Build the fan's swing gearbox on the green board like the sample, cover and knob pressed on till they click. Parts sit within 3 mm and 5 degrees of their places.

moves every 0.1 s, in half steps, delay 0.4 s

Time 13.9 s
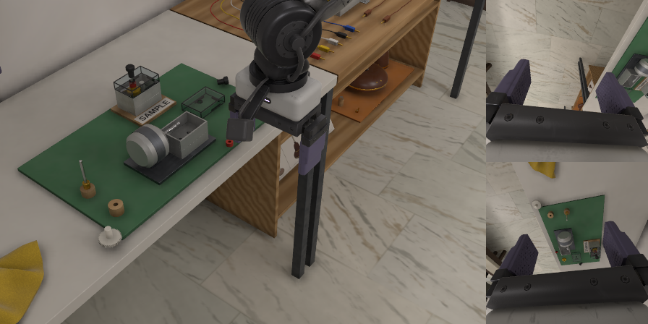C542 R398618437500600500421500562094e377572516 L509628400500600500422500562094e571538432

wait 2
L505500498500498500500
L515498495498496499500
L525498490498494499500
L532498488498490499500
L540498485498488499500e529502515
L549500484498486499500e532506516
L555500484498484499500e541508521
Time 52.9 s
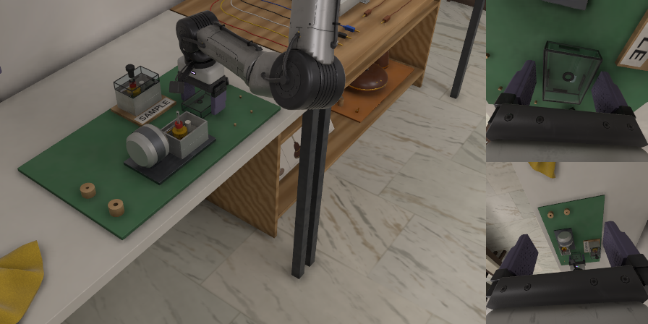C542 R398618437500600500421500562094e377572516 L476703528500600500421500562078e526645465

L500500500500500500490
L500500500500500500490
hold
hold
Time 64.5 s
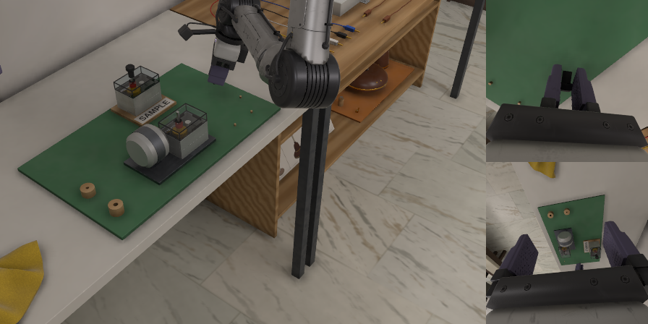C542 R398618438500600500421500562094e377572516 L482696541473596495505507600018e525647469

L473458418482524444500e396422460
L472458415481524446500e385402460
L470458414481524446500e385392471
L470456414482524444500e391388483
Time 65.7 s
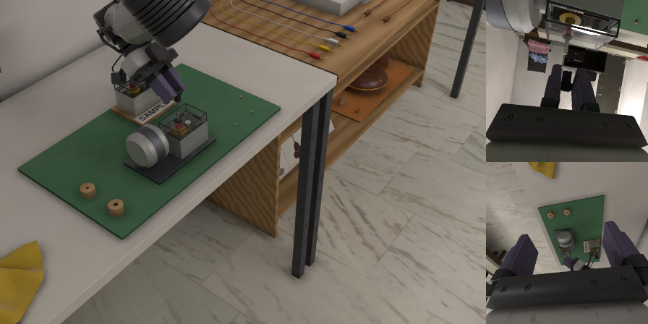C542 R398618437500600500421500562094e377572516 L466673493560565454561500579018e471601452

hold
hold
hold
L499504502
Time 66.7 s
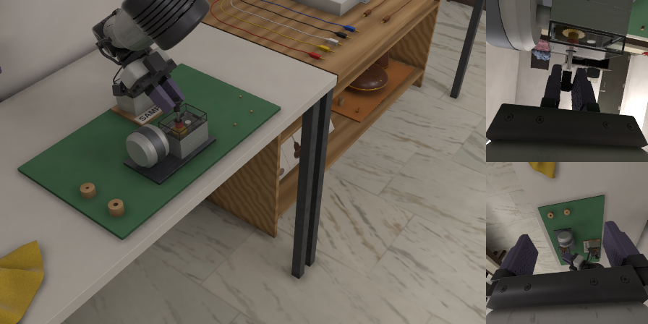C542 R398618437500600500421500562094e377572516 L465678492561563452562500578018e471604454

hold
hold
L501506498
L501510498
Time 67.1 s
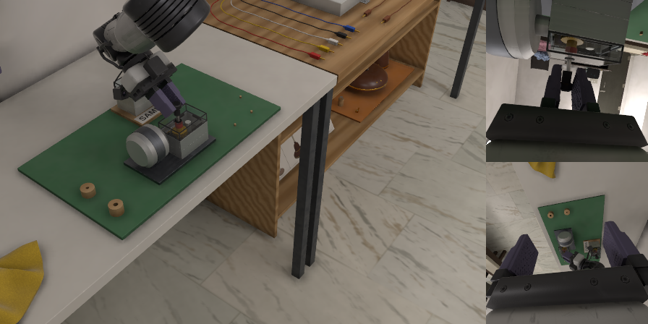C542 R398618437500600500421500562094e377572516 L465680492561563452562500578018e471605455

L503512499
L504514500
L503514497
L503516497
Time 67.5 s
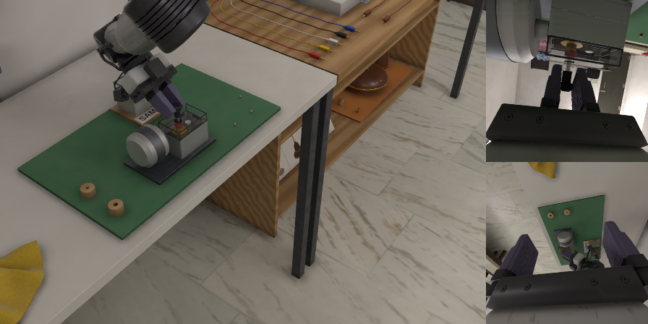C542 R398618437500600500421500562094e377572516 L465681492561563452562499578018e471606456

hold
L504514500
L502506501
L501500503
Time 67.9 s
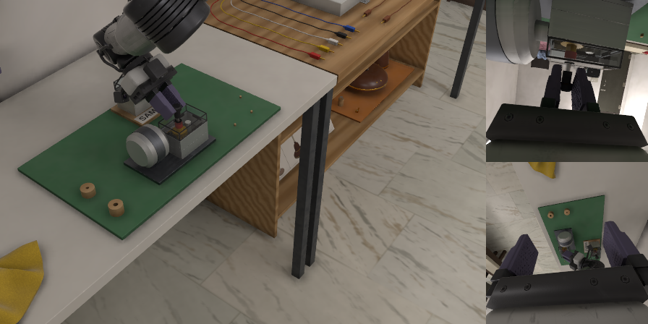C542 R398618437500600500421500562094e377572516 L465681491562562451562499578018e471606456

L499498502
hold
hold
hold
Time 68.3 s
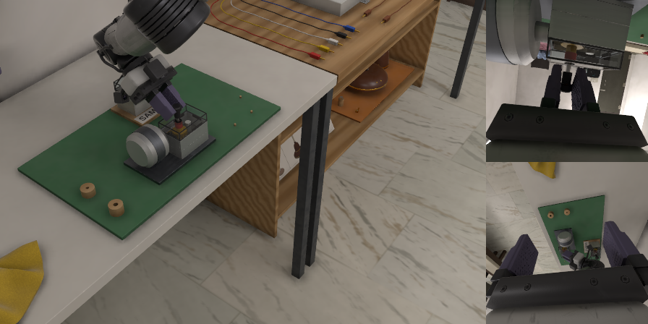C542 R398618437500600500421500562094e377572516 L465682491562562451562500578018e471607456

hold
hold
L500500500500500500516
hold
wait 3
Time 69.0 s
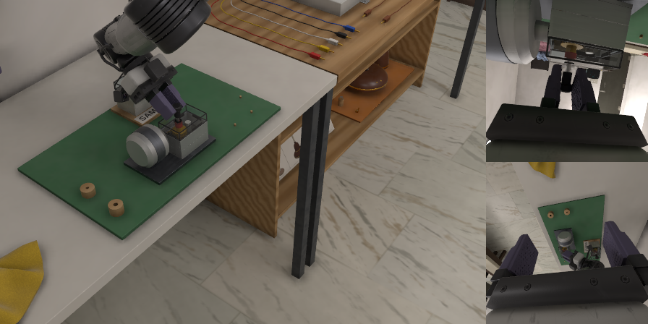C542 R398618437500600500421500562094e377572516 L465681492561563452562500578018e471606456

hold
L493494506500500500516
L482480515
L471464521500500500527
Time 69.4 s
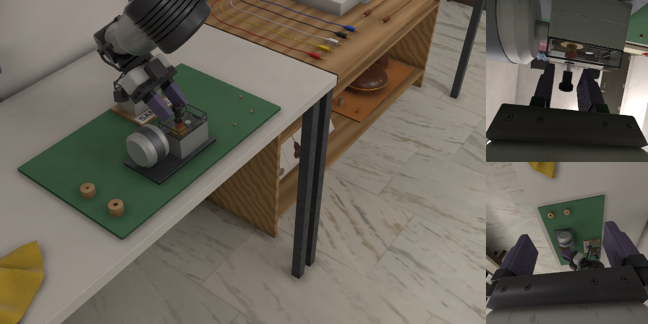C542 R398618437500600500421500562094e377572516 L465681492561563452562500578034e471606456

L468452524e470468512
L472436524e457442512
L473418522e460430504
L476410519e467428503
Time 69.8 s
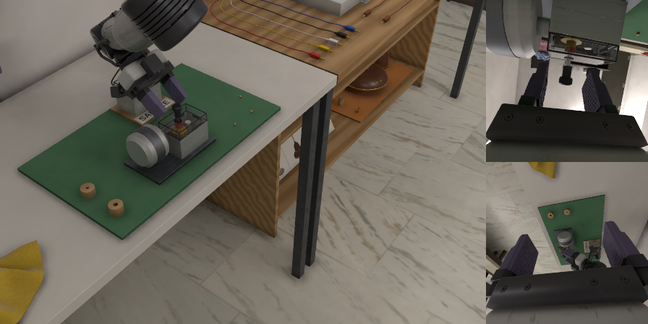C542 R398618438500600500421500562094e377572516 L463678494561563452562500578054e470606457

L479412518e468422505
L483428513e477436504
L488448510e485460505
L493470506e496480499
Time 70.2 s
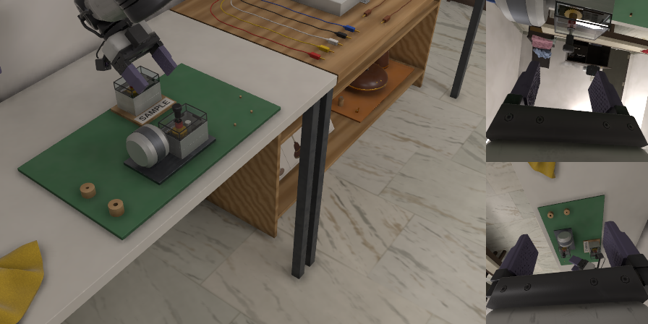C542 R398618437500600500421500562094e377572516 L456663498561563452562500578070e462595458

hold
L500498500
hold
hold
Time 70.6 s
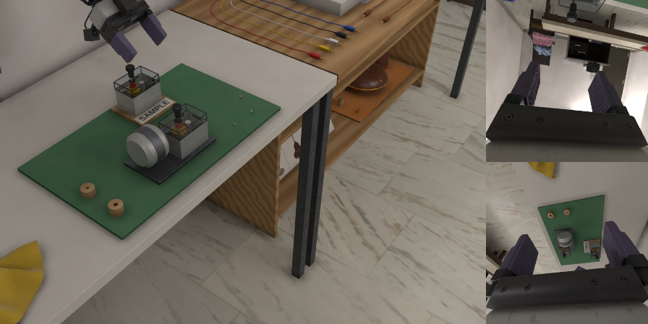C542 R398618437500600500421500562094e377572516 L453649501561563452562500578070e457582459

hold
hold
hold
hold
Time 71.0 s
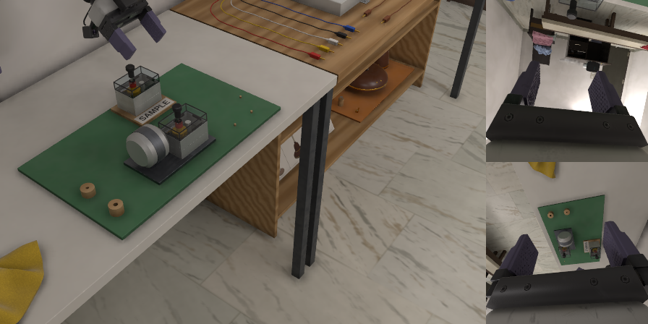C542 R398618437500600500421500562094e377572516 L453649501561563452562500578070e457581459

hold
hold
hold
hold
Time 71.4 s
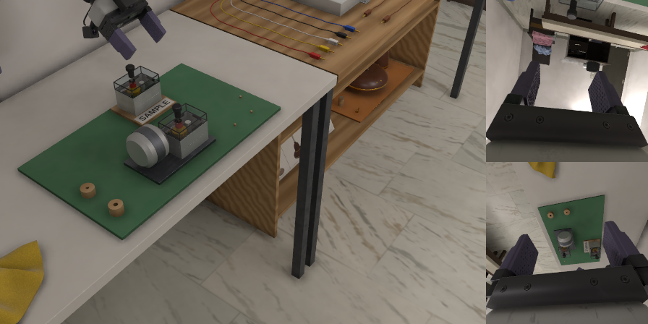C542 R398618437500600500421500562094e377572516 L453649501561563452562500578070e457581459

done
